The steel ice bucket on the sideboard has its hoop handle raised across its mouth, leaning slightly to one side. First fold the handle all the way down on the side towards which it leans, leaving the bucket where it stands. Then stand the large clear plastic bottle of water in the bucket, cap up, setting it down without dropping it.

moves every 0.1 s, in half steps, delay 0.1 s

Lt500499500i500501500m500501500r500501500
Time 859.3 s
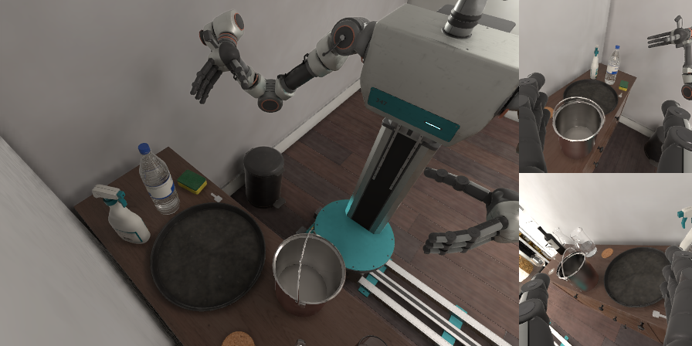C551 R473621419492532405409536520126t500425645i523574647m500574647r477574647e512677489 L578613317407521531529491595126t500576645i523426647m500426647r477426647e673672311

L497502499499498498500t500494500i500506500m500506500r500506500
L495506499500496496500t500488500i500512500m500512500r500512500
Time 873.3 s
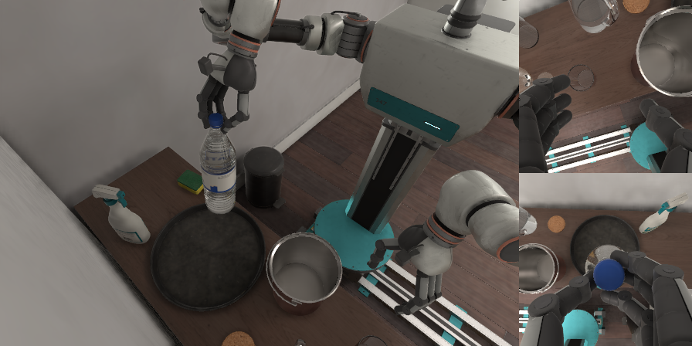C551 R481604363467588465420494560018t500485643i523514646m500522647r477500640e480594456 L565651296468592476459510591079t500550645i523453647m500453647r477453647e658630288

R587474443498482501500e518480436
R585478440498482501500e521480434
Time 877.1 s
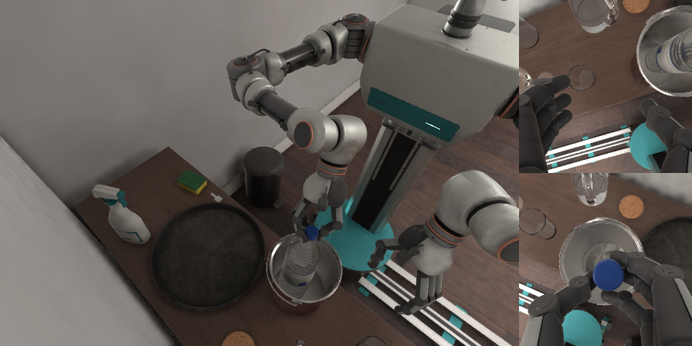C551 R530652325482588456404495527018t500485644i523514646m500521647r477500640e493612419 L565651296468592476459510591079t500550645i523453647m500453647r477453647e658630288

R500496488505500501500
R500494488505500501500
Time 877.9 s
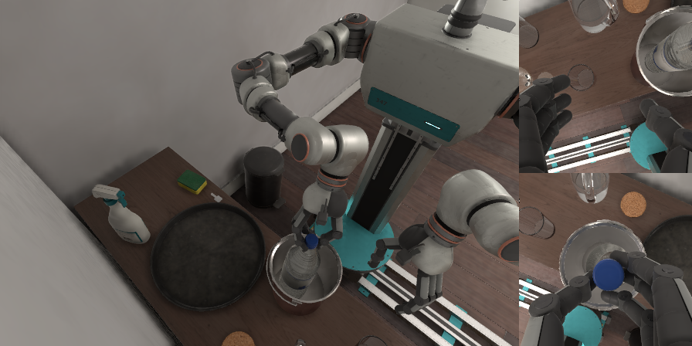C551 R529653321484590460404495527020t500485644i523515646m500523647r477500640e496612414 L566650296468592475459510591079t500550645i523453647m500453647r477453647e658630288

Rt500498500i500501500m500501500r500502500
Rt500498500i500502499m500501500r500503500
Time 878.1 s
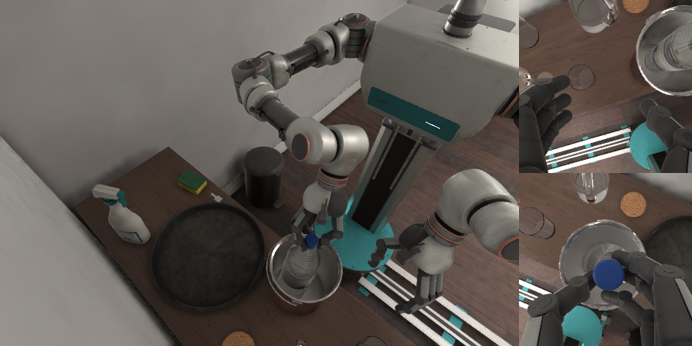C551 R529653321483590460404494527023t500483644i523516647m500524647r477501640e496612414 L566651296468592475459510591079t500550645i523453647m500453647r477453647e658630288

Rt500497500i500502500m500502500r500504501
R501504502t500491500i500509500m500507499r500516504
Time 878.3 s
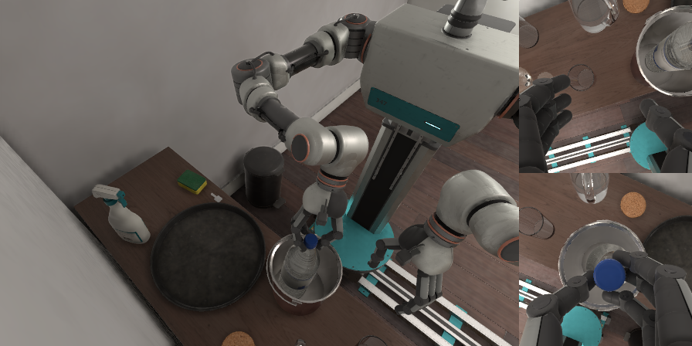C551 R529653320483590460404494527025t500483644i523517646m500525647r477502640e496612414 L566651296468592476459510591079t500550645i523453647m500453647r477453647e658630288

Rt500486500i500516500m500513499r500524505
Rt500484500i500520499m500516498r500525504
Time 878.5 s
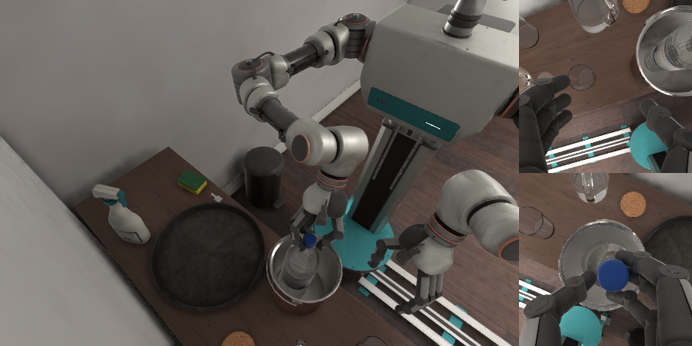C551 R529654321483590460404494527038t500476645i523525646m500532647r477515644e496612414 L566651296468592476459510591079t500550645i523453647m500453647r477453647e658630288

Ri500518499m500513499r500518503
Rt500493500i500512499m500507499r500511501
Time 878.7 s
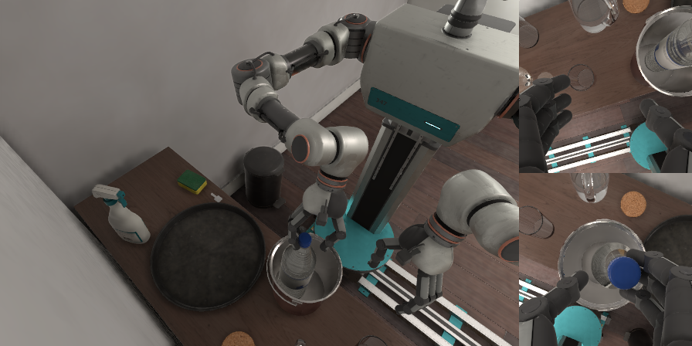C551 R529654321483590460404494527053t500469645i523535646m500540646r477526645e496612414 L566651296468592476459510591079t500550645i523453647m500453647r477453647e658630288

Rm500498500r500505501
Ri500501500m500494501
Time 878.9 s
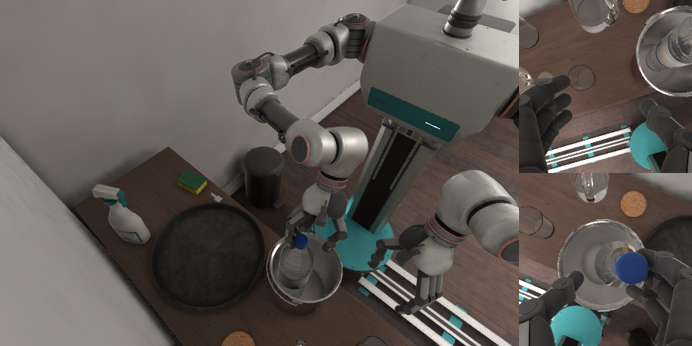C551 R529654321483590460404494527060t500465645i523543646m500543646r477533646e496612414 L566651296468592476459510591079t500550645i523453647m500453647r477453647e658630288

Ri500498500m500492500r500501500
Ri500496500m500493500r500501500
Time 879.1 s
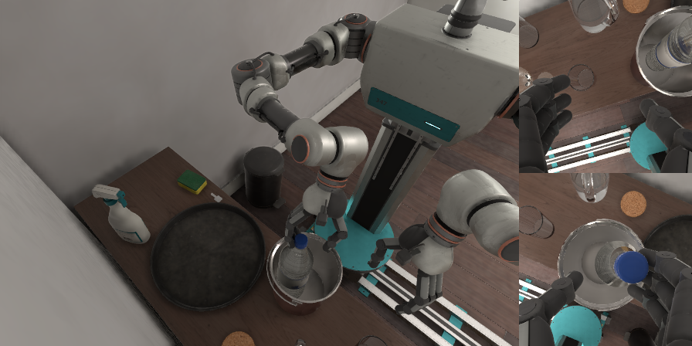C551 R529654321483590460404494527059t500465645i523543646m500542646r477533647e496612414 L566651296468592476459510591079t500550645i523453647m500453647r477453647e658630288

Ri500494501m500493500
Ri500493501m500493500
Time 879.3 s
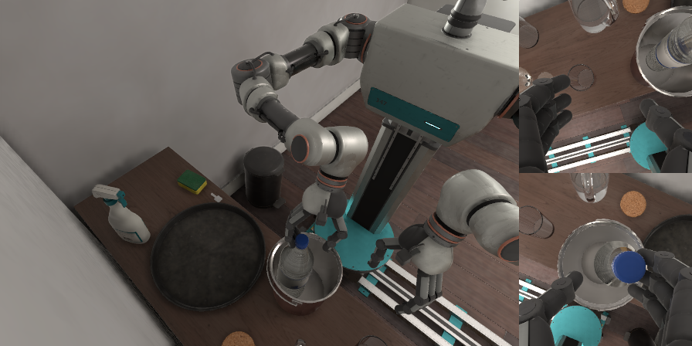C551 R529654321483590460404494527056t500465645i523540646m500538646r477534646e496612414 L566651296468592476459510591079t500550645i523453647m500453647r477453647e657630288

Rm500494500
Ri500496500m500495500
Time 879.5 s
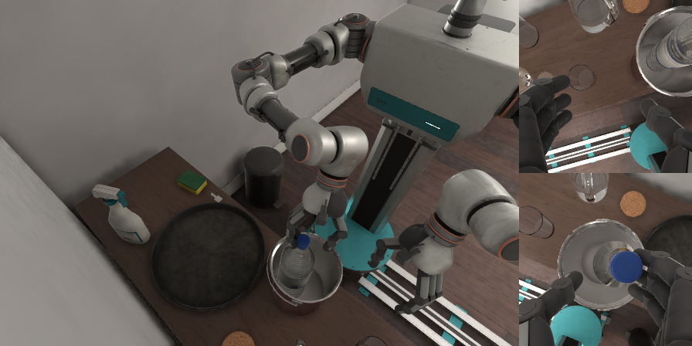C551 R529654321483590460404494527054t500465645i523537646m500536646r477534646e496612414 L566651296468592476459510591079t500550645i523453647m500453647r477453647e658630288

Ri500497500
hold
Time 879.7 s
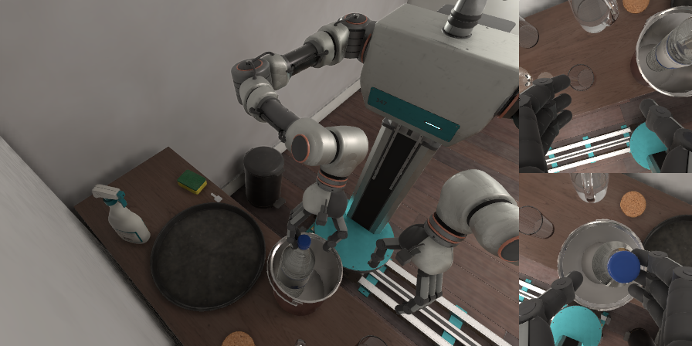C551 R529654321483590460404494527052t500465645i523535647m500535647r477534646e496612414 L566651296468592476459510591079t500550645i523453647m500453647r477453647e658630288

Rt500498500i500499500m500499500r500502500
R502494499t500492500i500507500m500507500r500508500
R500484500t500487500i500514500m500515500r500513500
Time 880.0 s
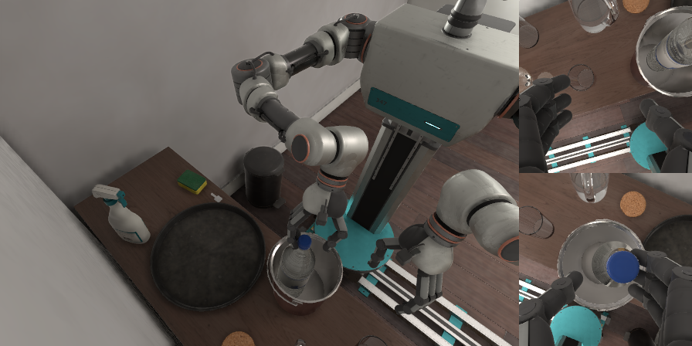C551 R529654321483590460404494527052t500464645i523535647m500534647r477534646e496612414 L566651296468592476459510591079t500550645i523453647m500453647r477453647e658630288

R501474502t500483500i500521499m500522500r500517500
R502468503t500484500i500522498m500521499r500515500
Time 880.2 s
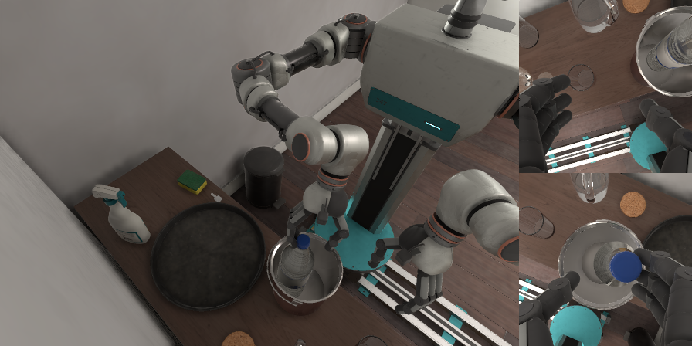C551 R529651321483590460404494527070t500457645i523545647m500544647r477543647e496611414 L566651296468592476459510591079t500550645i523453647m500453647r477453647e658630288

R504466507i500513499m500512499
R503464510i500502500m500501500
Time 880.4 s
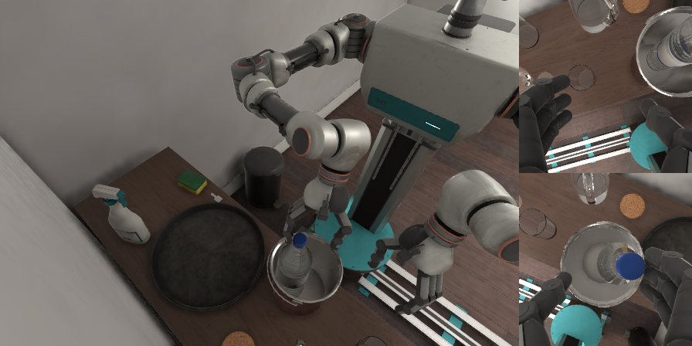C551 R530648321483590460404494527092t500447645i523558646m500557647r477552647e496609414 L566651296468592476459510591079t500550645i523453647m500453647r477453647e658630288

R508454521i500496501m500497500
R512444532
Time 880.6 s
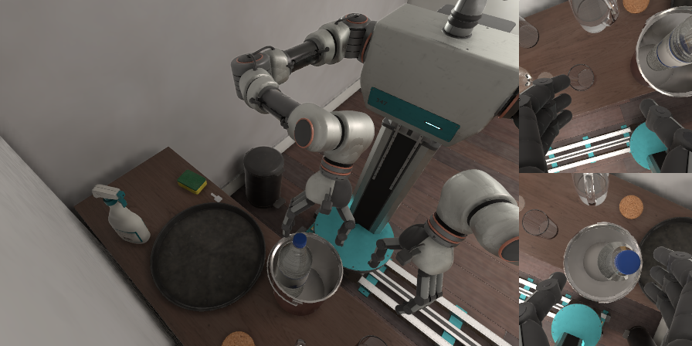C551 R530644323483590460404494527096t500444645i523559646m500558646r477555647e495606415 L566651296468592476459510591079t500550645i523453647m500453647r477453647e658630288

R517432544
R519424552
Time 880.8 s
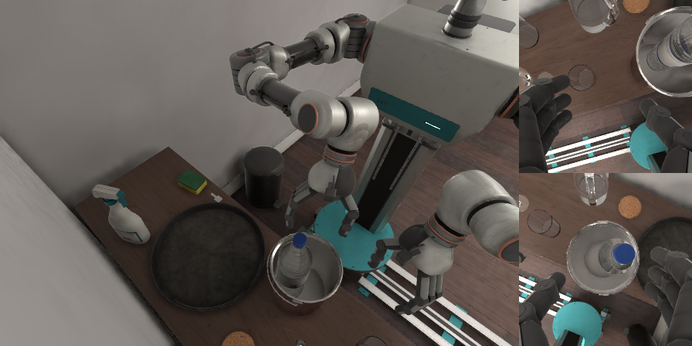C551 R532637327483590460404494527095t500444645i523557647m500556646r477555647e494602417 L566651296468592476459510591079t500550645i523453647m500453647r477453647e658630288

R520428549i500499500
R516440539
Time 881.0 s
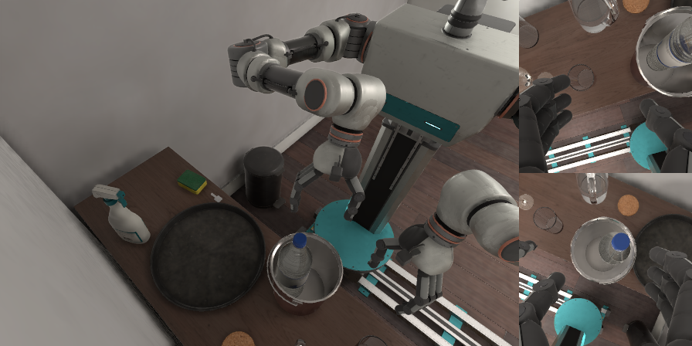C551 R533630331483590460404494527095t500443645i523556647m500556646r477555647e494599418 L566651296468592476459510591079t500550645i523453647m500453647r477453647e658630288

R509458527
R506474518
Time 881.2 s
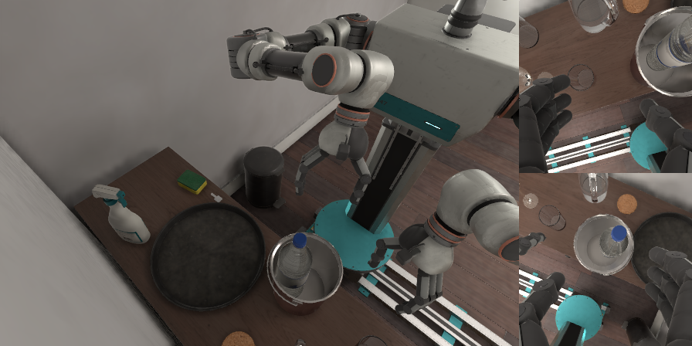C551 R536622337483590460404494527095t500443645i523556647m500556646r477555647e493594420 L566650296468592476459510591079t500550645i523453647m500453647r477453647e658630288

R502486508
R501496502
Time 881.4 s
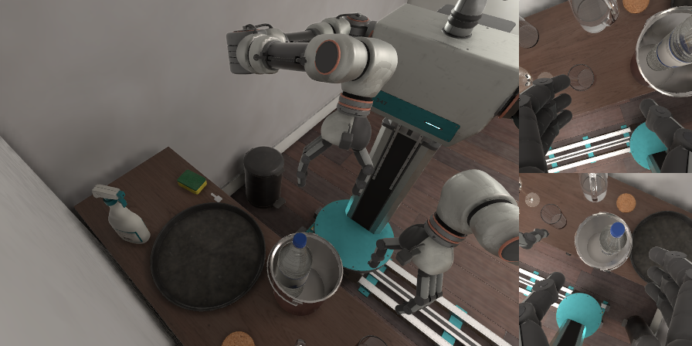C551 R536620338483590460404494527095t500443645i523556647m500556646r477555647e493593420 L566651296468592476459510591079t500550645i523453647m500453647r477453647e658630288

hold
hold
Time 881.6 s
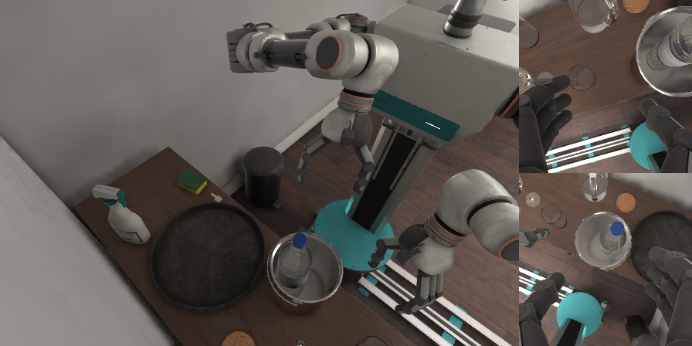C551 R536619338483590460404494527095t500443645i523556647m500556646r477555647e493593420 L566651296468592476459510591079t500550645i523453647m500453647r477453647e658630288

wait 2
R497502499
R496504498
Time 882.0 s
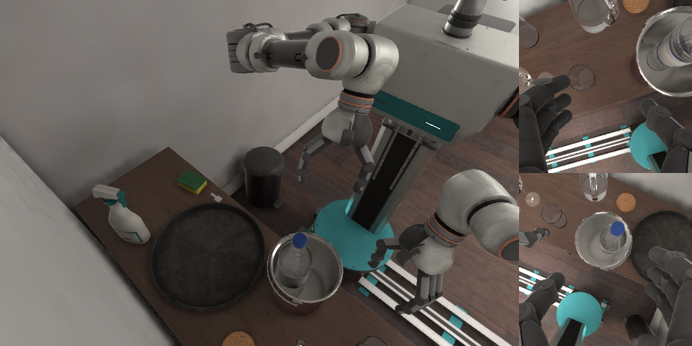C551 R536620338483590460404494527095t500443645i523556647m500556646r477555647e493593420 L566651296468592476459510591079t500550645i523453647m500453647r477453647e658630288

hold
hold
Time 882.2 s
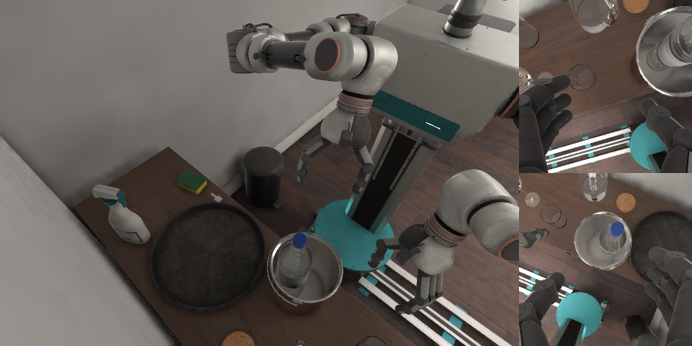C551 R536620338483590460404494527095t500443645i523556647m500556646r477555647e493594420 L566651296468592476459510591079t500550645i523453647m500453647r477453647e658630288

hold
hold
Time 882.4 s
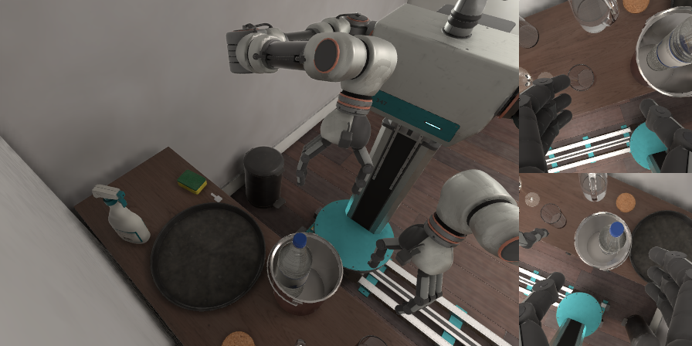C551 R536620338483590460404494527095t500443645i523556647m500556646r477555647e493594420 L566651296468592476459510591079t500550645i523453647m500453647r477453647e658630288

hold
hold
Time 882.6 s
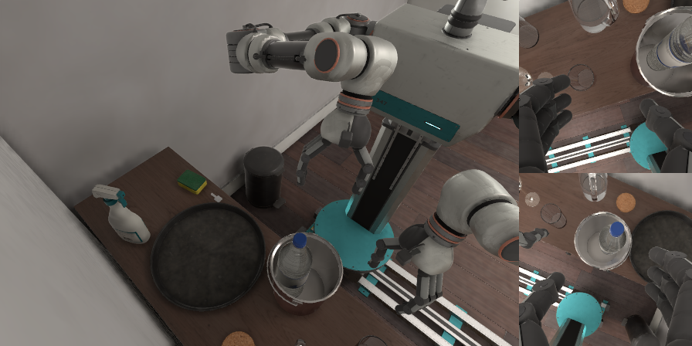C551 R536620338483590460404494527095t500443645i523556647m500556646r477555647e493594420 L566651296468592476459510591079t500550645i523453647m500453647r477453647e658630288

hold
hold
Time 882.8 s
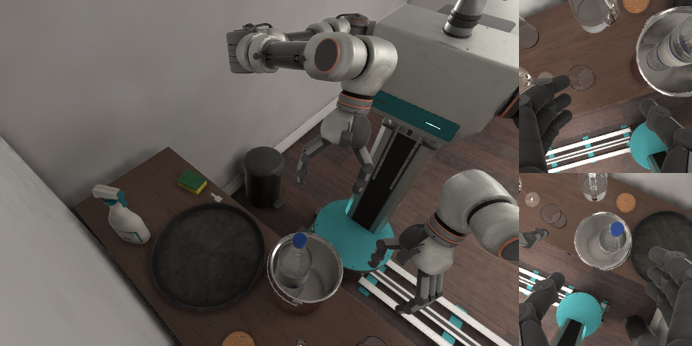C551 R536620338483590460404494527095t500443645i523556647m500556646r477555647e493594420 L566651296468592476459510591079t500550645i523453647m500453647r477453647e658630288

hold
hold
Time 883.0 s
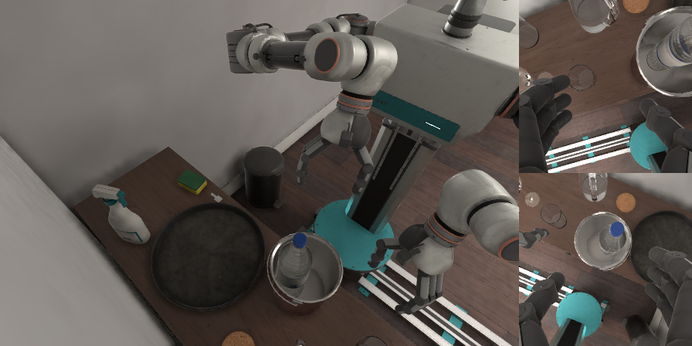C551 R536620338483590460404494527095t500443645i523556647m500556646r477555647e493594420 L566651296468592476459510591079t500550645i523453647m500453647r477453647e658630288

done
